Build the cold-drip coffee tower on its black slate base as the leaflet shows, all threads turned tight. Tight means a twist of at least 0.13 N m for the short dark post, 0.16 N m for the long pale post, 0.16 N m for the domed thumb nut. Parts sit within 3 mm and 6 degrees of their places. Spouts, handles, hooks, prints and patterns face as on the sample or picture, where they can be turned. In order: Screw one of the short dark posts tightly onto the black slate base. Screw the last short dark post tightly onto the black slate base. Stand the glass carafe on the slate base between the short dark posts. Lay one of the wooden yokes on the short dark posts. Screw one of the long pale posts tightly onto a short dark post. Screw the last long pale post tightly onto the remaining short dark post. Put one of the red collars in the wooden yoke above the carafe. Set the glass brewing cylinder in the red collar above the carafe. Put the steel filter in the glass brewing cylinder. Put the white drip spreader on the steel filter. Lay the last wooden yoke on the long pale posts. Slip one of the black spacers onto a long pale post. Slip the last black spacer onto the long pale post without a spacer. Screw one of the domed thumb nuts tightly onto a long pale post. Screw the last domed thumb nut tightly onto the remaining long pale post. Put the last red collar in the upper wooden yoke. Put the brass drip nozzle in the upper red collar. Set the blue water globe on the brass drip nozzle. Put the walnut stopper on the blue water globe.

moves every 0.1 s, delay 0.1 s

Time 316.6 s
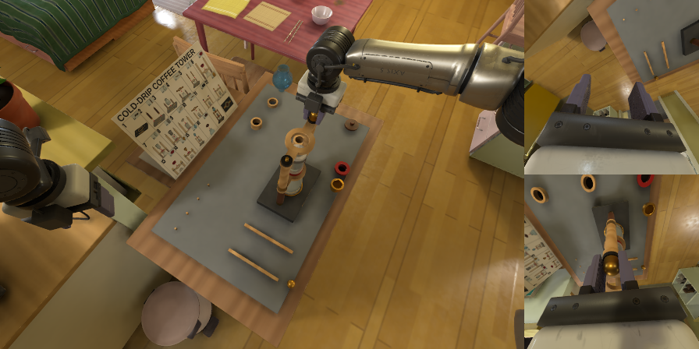C563 R530632355501600500582499443023e593566308 L423610283500600500595500530061e364565226 E485563

R500500500500554500500e499495500
R499500500500554500500
R499500500500554500500
R499500500500555500500
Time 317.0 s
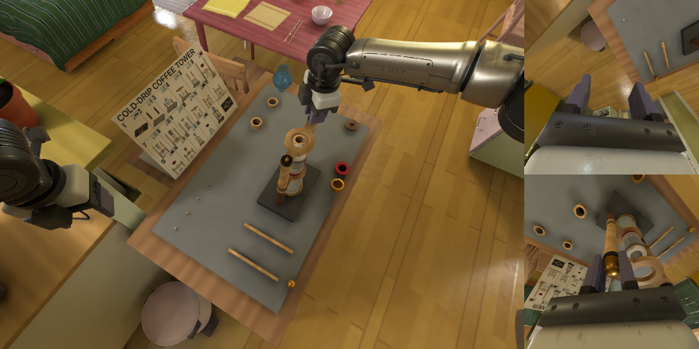C563 R530632355500600499516499401023e593564308 L423610283500600500595500530061e364565226 E485563

R499500500500555500500
R500500500500554500500
R500500500500554500500e499495500
R499500500500554500500
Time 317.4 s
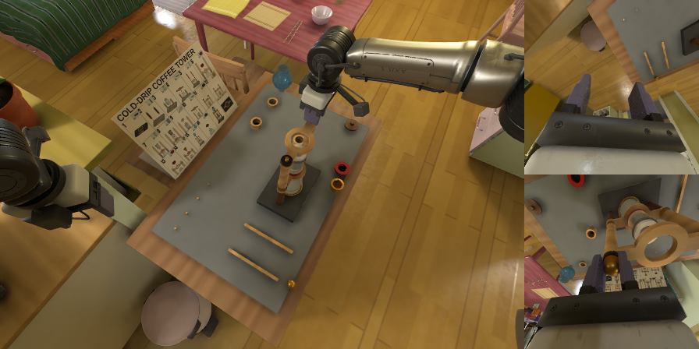C563 R530632355500600499440499420023e593564308 L423610283500600500595500530061e364565226 E485563

R499500500500554500500
R499500500500554500500
R499500500500555500500
R500500500500555500500e497494501
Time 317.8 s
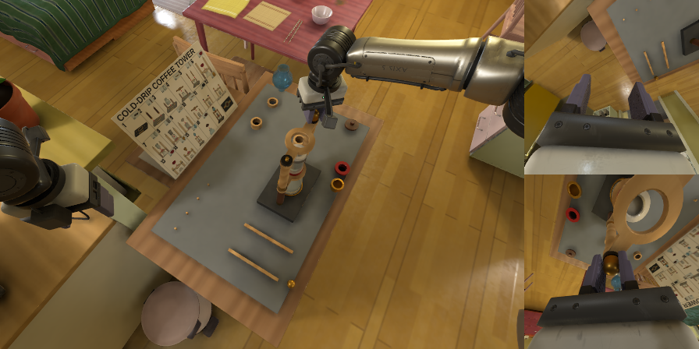C563 R530632355499600500401499488023e593562308 L423610283500600500595500530061e364565226 E485563

R500500500500554500500
R500500500500554500500
R499500500500555500500
R499500500500555500500
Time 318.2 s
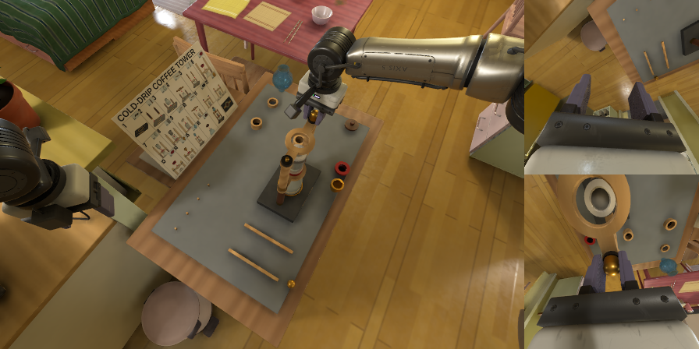C563 R530632355499600500422499563023e592561308 L423610283500600500595500530061e364565226 E485563

R500501500500555500500
R500500500500555500500e496494501
R500500500500552500500
R501500500500533500500
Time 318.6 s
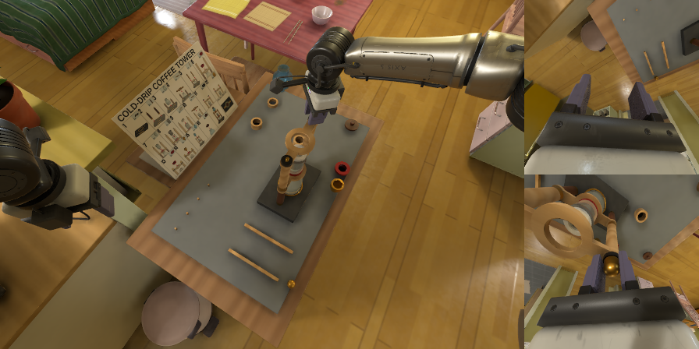C563 R530632354500600500491500600023e591559308 L423610283500600500595500530061e364565226 E485563

R501500500500513500500
hold
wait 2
R500500500500501500500
R500500500500504500500
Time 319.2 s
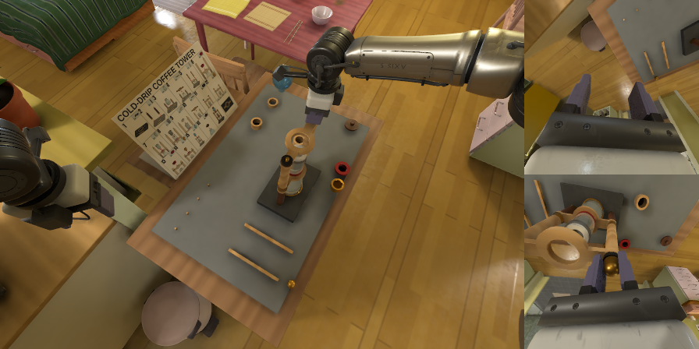C563 R530632355500600500520500598022e591558308 L423610283500600500595500530061e364565226 E485563

R500500500500506500500
R500500500500508500500
R500500500500509500500
hold
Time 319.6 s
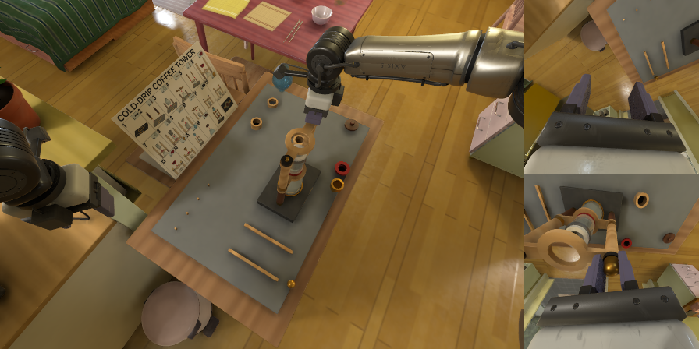C563 R530632355500600500526500596023e591558308 L423610283500600500595500530061e364565226 E485563

hold
hold
R500500500500501500510
hold
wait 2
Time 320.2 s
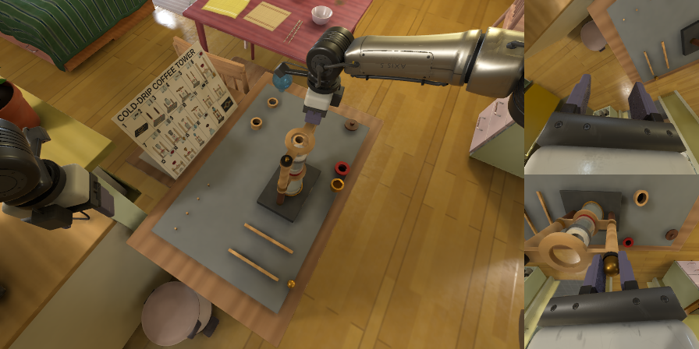C563 R530632355500600500531500595023e591558308 L423610283500600500595500530061e364565226 E485563

hold
hold
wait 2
R500495500 L505504499500501500479
R500489500 L511510497500502500500
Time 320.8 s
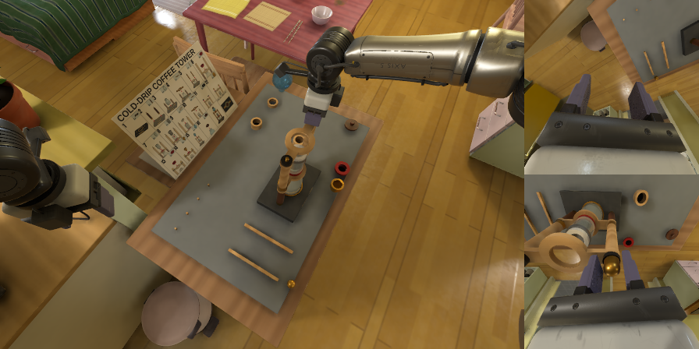C563 R530632355500600500531500595033e591558308 L423610283500600500595500530061e364565226 E485563

R501480500 L520519495500504500500
R503474500 L528526493500505500500
R510477502500497500500 L536533492500507500500
R518485505500494500500 L542539491500508500500
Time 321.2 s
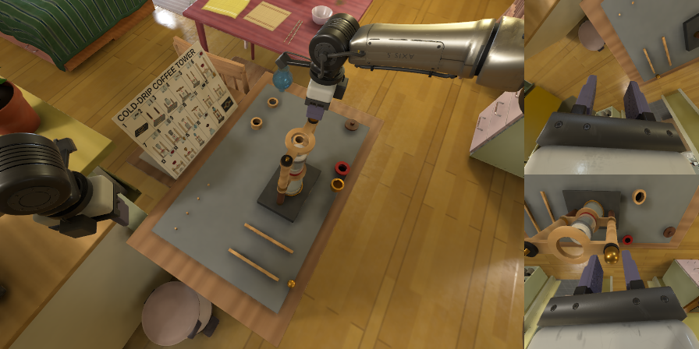C563 R530624355500600500531500595033e592555307 L431618281500600500597500525041e366568231 E485563

R527499507500490500500 L545542489500509500500
R536512510500488500500 L546542489500509500500e525525533
R542524511500486500500 L546542489500509499500e529524533
R545530512500485500500 L546542489500509499500
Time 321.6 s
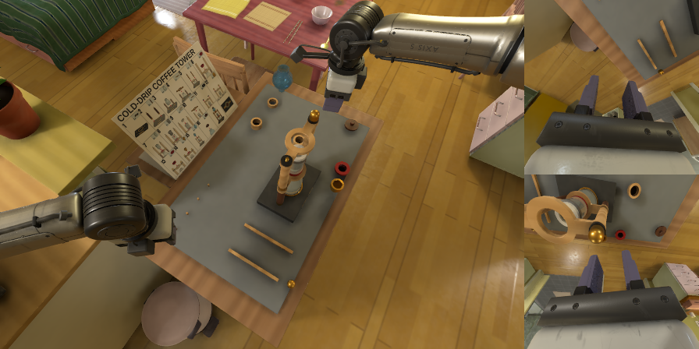C563 R541623358500600500519500598033e599555304 L449635277500600500599500513040e375578244 E485563

R546532512500484500500 L546542489500509500500
R546533512500484500500e515517494 L546542489500509500500
R545532512501485500500e512515495 L546541490500509500500
R543531512501485500500 L545542489500509500500
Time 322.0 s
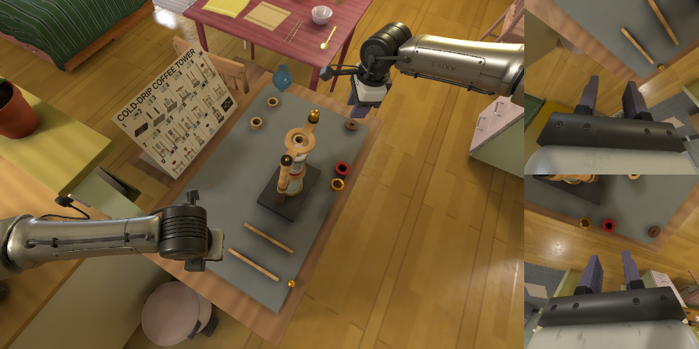C563 R561636363500600500496500600033e607563302 L469653273500600500600500499040e391591257 E485563

R538527510500487500500 L546542489500509499500
R530522508500489500500 L546542489500509499500
R521515506501493499500 L546541490501509500500
R514509503501496499500 L545542489501509500500e548529506
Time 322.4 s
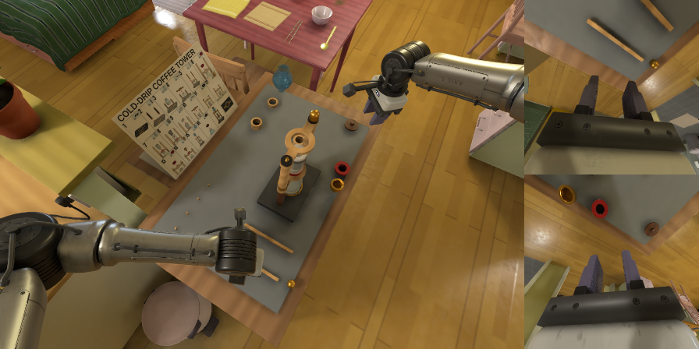C563 R577648368499600500476500597033e610570300 L489672268500600499599500486040e410606264 E485563

R506504502500498500500 L545541489500509500500e548527503
R502501501500499500500 L544540490500508500500e547527498
L539535491500508499500e542523495
L532529492500506499500e535517495
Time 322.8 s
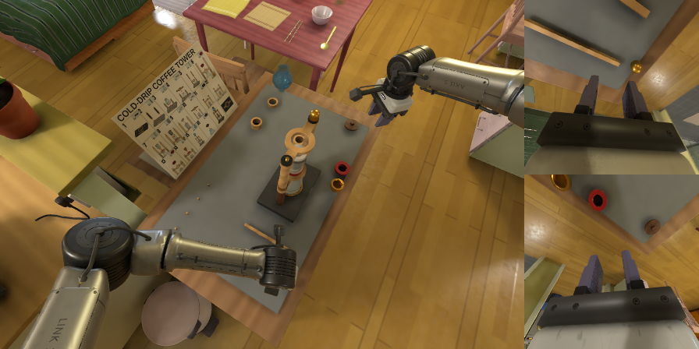C563 R581650369500600500472500596033e611572300 L509689264500600500596500473040e431618266 E485563

L522520495500504500500e525512495
L514513497500503500500e516508496
L506506499
hold
